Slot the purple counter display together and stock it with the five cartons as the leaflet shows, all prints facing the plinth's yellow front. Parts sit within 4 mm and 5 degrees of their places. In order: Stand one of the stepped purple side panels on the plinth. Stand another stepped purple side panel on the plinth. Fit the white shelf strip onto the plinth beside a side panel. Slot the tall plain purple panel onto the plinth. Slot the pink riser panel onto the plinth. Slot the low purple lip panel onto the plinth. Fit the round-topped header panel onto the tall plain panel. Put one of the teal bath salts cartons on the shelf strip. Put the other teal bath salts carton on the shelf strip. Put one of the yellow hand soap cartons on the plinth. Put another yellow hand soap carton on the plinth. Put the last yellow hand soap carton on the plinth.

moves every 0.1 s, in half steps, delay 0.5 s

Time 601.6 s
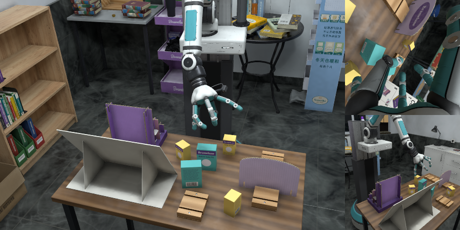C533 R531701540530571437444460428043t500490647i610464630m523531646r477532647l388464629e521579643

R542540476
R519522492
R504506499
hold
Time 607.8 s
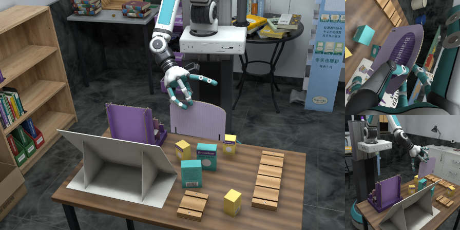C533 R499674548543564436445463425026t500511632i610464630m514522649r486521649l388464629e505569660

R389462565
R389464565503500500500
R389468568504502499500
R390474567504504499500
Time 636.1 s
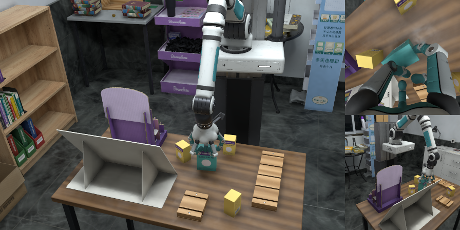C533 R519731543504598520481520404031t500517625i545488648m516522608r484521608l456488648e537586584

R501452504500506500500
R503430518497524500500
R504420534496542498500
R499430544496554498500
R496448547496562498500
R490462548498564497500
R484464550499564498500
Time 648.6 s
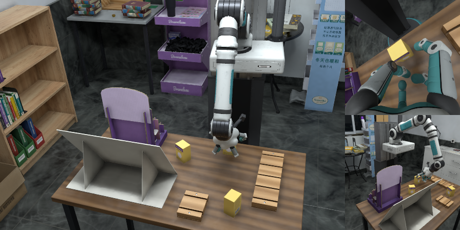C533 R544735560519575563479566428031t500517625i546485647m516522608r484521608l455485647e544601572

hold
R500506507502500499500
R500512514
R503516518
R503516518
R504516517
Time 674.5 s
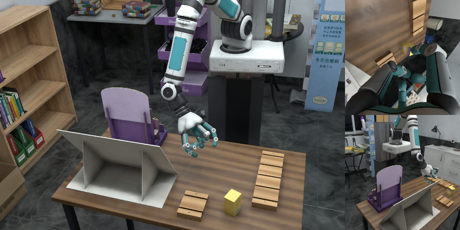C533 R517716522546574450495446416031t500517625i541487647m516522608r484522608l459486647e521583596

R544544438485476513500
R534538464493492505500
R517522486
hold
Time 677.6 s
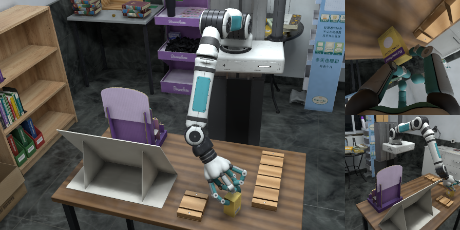C533 R539736484552574457557433453031t500517625i532490647m516522608r484522608l468490646e531611571

Rl516501494
hold
hold
R500476503
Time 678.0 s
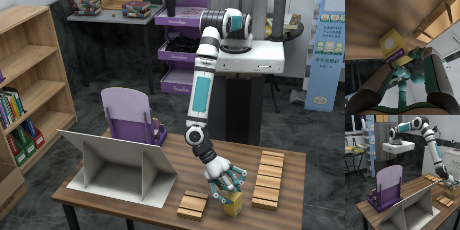C533 R539736484552574457557433453031t500517625i531492646m516522608r484522608l469493646e531611571

R497452509
R482430534502504499500
R467422562504510499500
R454430588504514499500
R448444604506516498500
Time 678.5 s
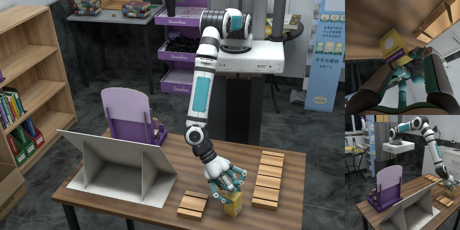C533 R539736484552574457557433453031t500517625i531492646m516522608r484522608l469492646e531611571

R446454611506518498500
R446456611504518499500
R444460612504520499500
R442462613504522499500
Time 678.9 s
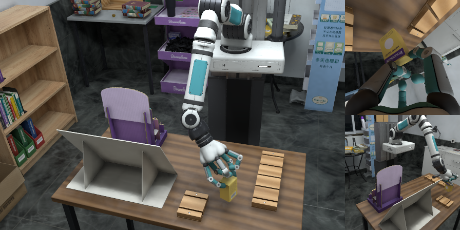C533 R535722493549574455555433449031t500517625i531492646m516522608r484522608l469492646e531598578

R444466615503524500500
R445470617502524499500
R447474617502526499500
R445476617502528499500
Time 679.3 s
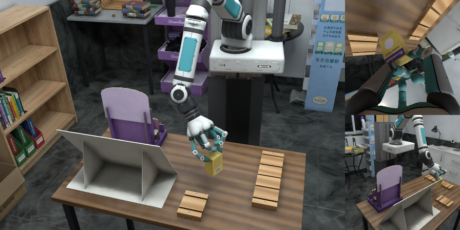C533 R521711519543576450545435439031t500517625i531492646m516522608r484522608l469492646e527579597

R446478618502528499500
R446482618500530497500
R446484618500532500500
R443488618500534500500
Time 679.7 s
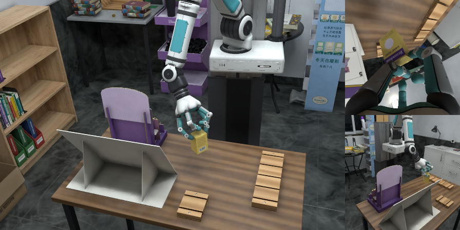C533 R509705543533576444532435431031t500517625i531492646m516522608r484522608l469492646e525569613

R440490617498534501500
R439494616500536503500
R438496614500536503500
R437500612498536504500
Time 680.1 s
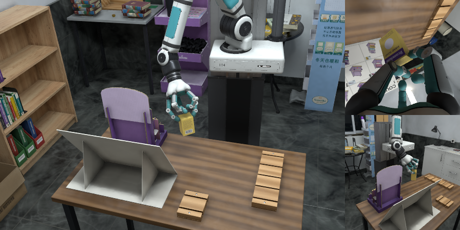C533 R497701568521575437516434426031t500517625i531492646m516522608r484522608l469492646e525563629

R428504606499536506500
R420510602499534506500
R411518593500528503500
R406526582500522503500
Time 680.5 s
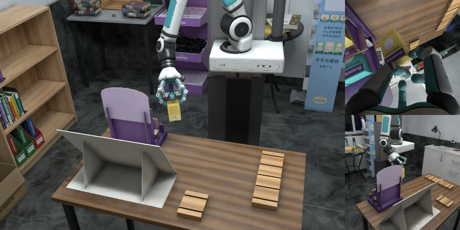C533 R484699592503574433497433426031t500517625i531492646m516522608r484522608l469492646e525561642

R408540554500514503500
R420554522500510503500
R448552492
R476538480
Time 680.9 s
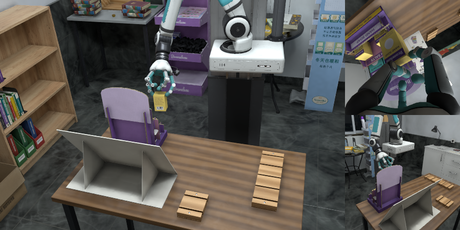C533 R467701614485573433482431430031t500517625i531492646m516522608r484522608l469492646e520563652

R494518485
R500504493
hold
hold
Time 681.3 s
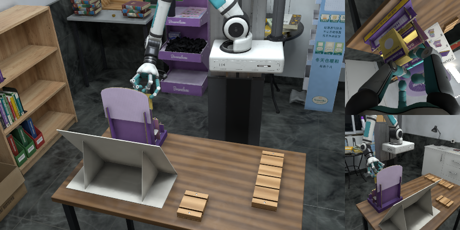C533 R451711620479572434477430432031t500517625i531492646m516522608r484522608l469492646e506573656

hold
hold
R503498498
hold
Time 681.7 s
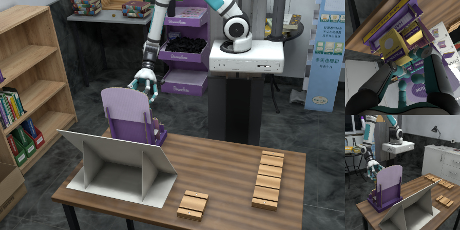C533 R450714618479572434477431432031t500517625i531492646m516522608r484522608l469492646e503575655

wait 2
R499502488507500500500
R494506475513502498500
R490506461
R485504454
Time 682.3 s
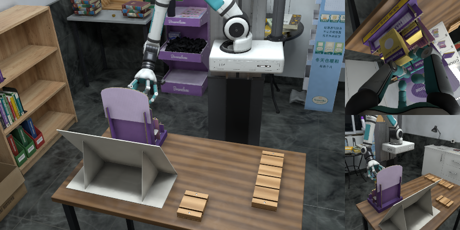C533 R450714618479572434477431432031t500517625i531492646m516522608r484522608l469492646e503575655

R486504451501500502500
R487506453
R492514471
R499526491
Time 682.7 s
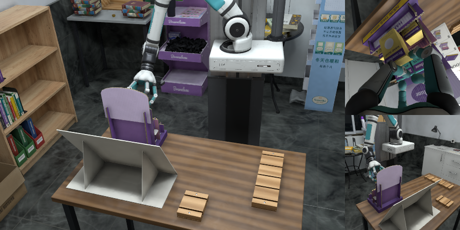C533 R449715613479576439476435428031t500517625i531492646m516522608r484522608l469492646e504574650

R502536503
R502538506
R503528505
R504516502
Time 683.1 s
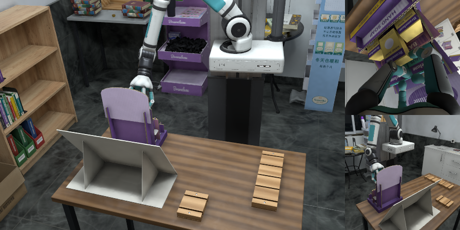C533 R446716604478576439477435427031t500517625i531492646m516522608r484522608l469492646e502576646

hold
hold
hold
hold
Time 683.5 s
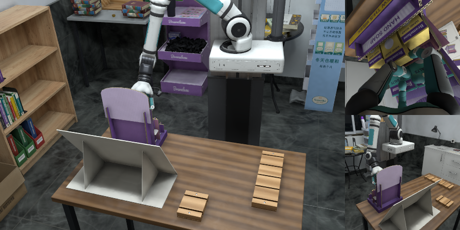C533 R446724605478576439476435428031t500517625i531492646m516522608r484522608l469492646e497581645

Ri506498500l495498500
Ri509497499l491497499
Ri508498498l493498498
Ri510497499l491497499
Ri505497501l495497501
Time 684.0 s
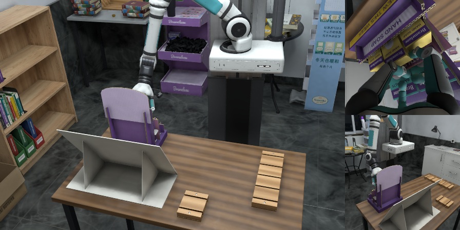C533 R446726605478576439477435428031t500517625i531492646m516522608r484522608l469492646e495583645

Ri502498502l497498502
Ri498498502l500499502
Ri496497503l501499501
Ri495496502l502499501
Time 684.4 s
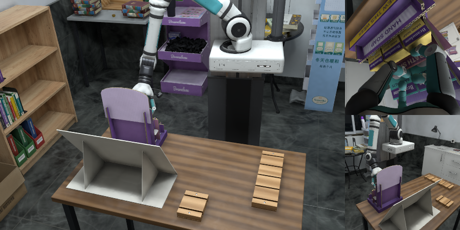C533 R446725605478576439477435428031t500517625i539490644m516522608r484522608l462490644e496583645

Ri495494502l503498501
Ri498492502l502499500
Ri503491501
Ri508490500l500499499
R501500502l499500500
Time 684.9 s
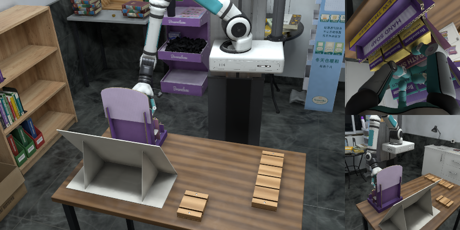C533 R446725605478576439477435428031t500517625i540489646m516522608r484522608l459487646e496582645

R505486514i508491499
R511464526i508491499l499501500
R512438528i506497499
R510420525i498505500
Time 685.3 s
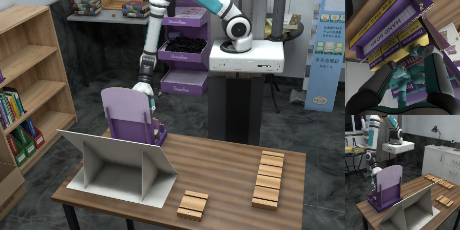C533 R446725605479576439476435428031t500517625i537488647m516522608r484522608l461487647e496582645

R508412519i495507501
R508410514i494506501
R505408514
R505412511
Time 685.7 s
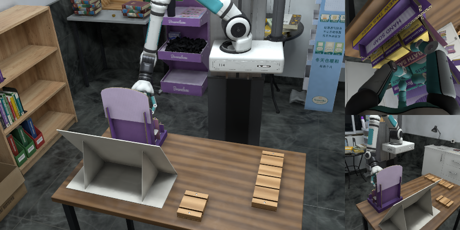C533 R447720608478576439476435428031t500517625i546479646m516522608r484522608l460487647e501577648

R504426509
R503446508
R502470503
hold
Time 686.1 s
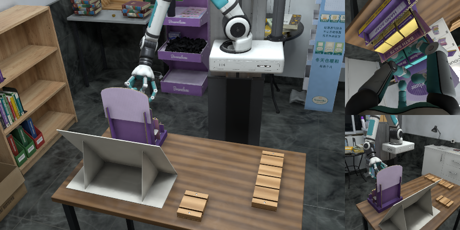C533 R449701613478576439476435428031t500517625i542486647m516522608r484522608l460487646e517565650

R500500500
hold
hold
hold
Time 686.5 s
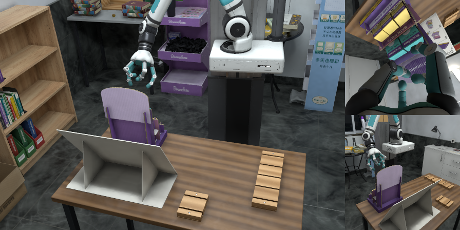C533 R449687615478576439477435427031t500517625i541486647m516522608r484522608l460487646e527560650

Rt500495505i503499501m501501505r499501505l497499501
Rt500470521i514496503m507509523r493509523l485495503
Rt500436528i530491503m521529537r479529538l469490503
Rt500415519i538488500m531543532r469543533l461487500
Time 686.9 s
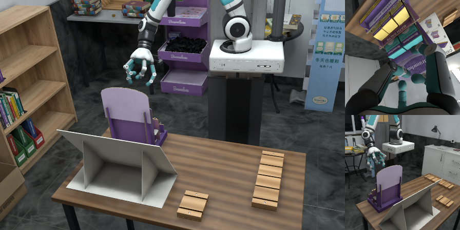C533 R449687615478576439476435428031t500517625i541486647m516522608r484522608l460487646e527560650

Rt500430504i532490496m528539516r472539516l469489497
Rt500452493l482494496
Rm509512498r492512498
Rt500488496i503499499
hold
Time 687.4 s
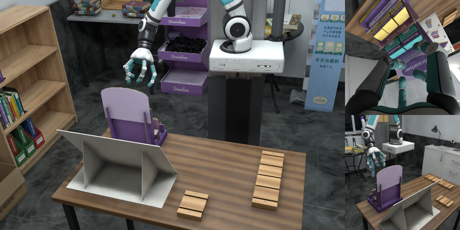C533 R449687615478576439476435428065t500473651i560480651m528538639r472538640l439481650e526560650

Rt500499500r499501500
hold
hold
Rt500501500
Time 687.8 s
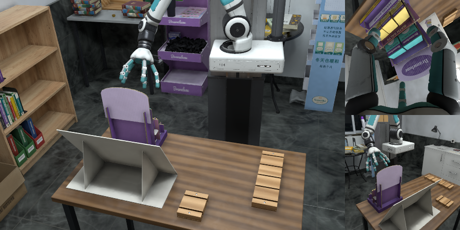C533 R449687615478576439476435428158t500412647i585473647m552571647r449571647l415472647e527560650

hold
hold
hold
hold
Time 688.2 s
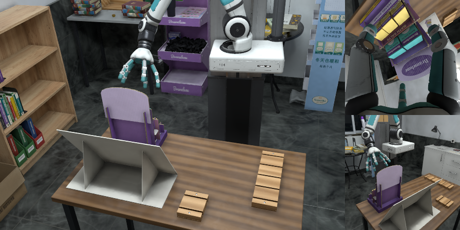C533 R449687615478576439477435428158t500409647i586472646m553573647r447573647l415472647e527560650

hold
hold
hold
hold
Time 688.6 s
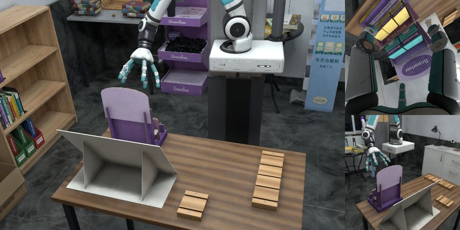C533 R449687615478576439477435428158t500410647i586472646m553573647r447573647l415472647e527560650

hold
